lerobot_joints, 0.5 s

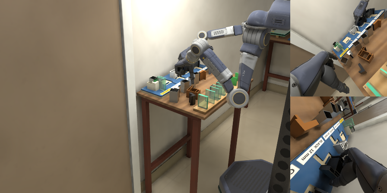R joints 18 67 -85 45 101 -44 -87, 660 -47 51, 42 -1 -91, 0 100 -1, 54, tips 15 -1 124, 15 94 125, 6 43 74, -10 40 66, -21 39 60. L joints 87 33 -55 120 51 -98 -17, 388 338 178, 0 0 -100, -97 25 0, 69, tips 15 11 123, 15 -103 124, 6 -43 75, -10 -40 67, -21 -39 60. Torso joints 647. Base. Camera -464 1627 880, 59 -66 -46, -76 -65 -3
{"right_j1.pos": 18.3, "right_j2.pos": 66.6, "right_j3.pos": -84.7, "right_j4.pos": 45.4, "right_j5.pos": 101.4, "right_j6.pos": -43.7, "right_j7.pos": -86.9, "right_grip.pos": 56, "right_thumb_x.pos": 15.2, "right_thumb_y.pos": -0.5, "right_thumb_z.pos": 124.4, "right_index_x.pos": 14.9, "right_index_y.pos": 93.5, "right_index_z.pos": 125.2, "right_middle_x.pos": 6.4, "right_middle_y.pos": 43.4, "right_middle_z.pos": 74.4, "right_ring_x.pos": -10.0, "right_ring_y.pos": 40.3, "right_ring_z.pos": 65.9, "right_little_x.pos": -21.2, "right_little_y.pos": 39.3, "right_little_z.pos": 59.6, "left_j1.pos": 86.6, "left_j2.pos": 32.7, "left_j3.pos": -55.2, "left_j4.pos": 119.9, "left_j5.pos": 51.4, "left_j6.pos": -98.4, "left_j7.pos": -16.5, "left_grip.pos": 72, "left_thumb_x.pos": 15.2, "left_thumb_y.pos": 10.9, "left_thumb_z.pos": 123.3, "left_index_x.pos": 15.2, "left_index_y.pos": -103.2, "left_index_z.pos": 124.3, "left_middle_x.pos": 6.0, "left_middle_y.pos": -43.2, "left_middle_z.pos": 74.7, "left_ring_x.pos": -9.9, "left_ring_y.pos": -39.8, "left_ring_z.pos": 66.9, "left_little_x.pos": -21.3, "left_little_y.pos": -38.7, "left_little_z.pos": 59.8, "t1.pos": 647.1, "forward.pos": 0.0, "left.pos": 0.0, "turn_left.pos": 0.0}

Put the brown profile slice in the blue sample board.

{"right_j1.pos": 30.6, "right_j2.pos": 77.6, "right_j3.pos": -93.4, "right_j4.pos": 67.4, "right_j5.pos": 93.1, "right_j6.pos": -42.5, "right_j7.pos": -51.6, "right_grip.pos": 56, "right_thumb_x.pos": 14.7, "right_thumb_y.pos": -1.2, "right_thumb_z.pos": 124.4, "right_index_x.pos": 15.0, "right_index_y.pos": 93.6, "right_index_z.pos": 125.2, "right_middle_x.pos": 6.4, "right_middle_y.pos": 43.7, "right_middle_z.pos": 73.7, "right_ring_x.pos": -10.0, "right_ring_y.pos": 40.4, "right_ring_z.pos": 65.4, "right_little_x.pos": -21.7, "right_little_y.pos": 39.2, "right_little_z.pos": 59.0, "left_j1.pos": 75.2, "left_j2.pos": 21.5, "left_j3.pos": -71.3, "left_j4.pos": 128.8, "left_j5.pos": 17.2, "left_j6.pos": -96.3, "left_j7.pos": 4.0, "left_grip.pos": 33, "left_thumb_x.pos": 15.6, "left_thumb_y.pos": -21.0, "left_thumb_z.pos": 126.2, "left_index_x.pos": 16.2, "left_index_y.pos": -71.1, "left_index_z.pos": 126.8, "left_middle_x.pos": 6.0, "left_middle_y.pos": -43.2, "left_middle_z.pos": 71.5, "left_ring_x.pos": -10.0, "left_ring_y.pos": -40.3, "left_ring_z.pos": 63.5, "left_little_x.pos": -20.9, "left_little_y.pos": -39.2, "left_little_z.pos": 57.1, "t1.pos": 647.6, "forward.pos": -0.1, "left.pos": 0.1, "turn_left.pos": 0.0}
